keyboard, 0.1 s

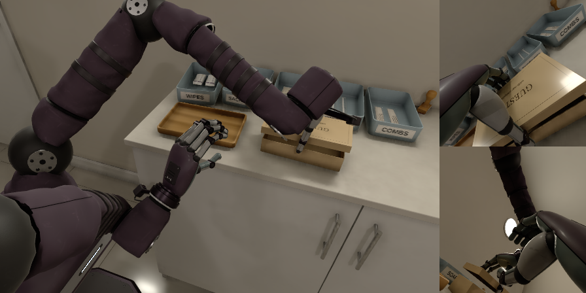R 1 405 512, 74 7 67, -3 -99 14, 59, tips 15 5 139, 21 79 140, 4 80 140, -12 80 135, -28 83 121. L 238 447 623, 0 97 24, -39 22 -89, 114, tips 15 22 138, 21 -109 140, 4 -108 140, -12 -109 136, -27 -100 123. Camera 516, 1 63 78, 100 -2 0

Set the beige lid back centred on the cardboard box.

L> x16
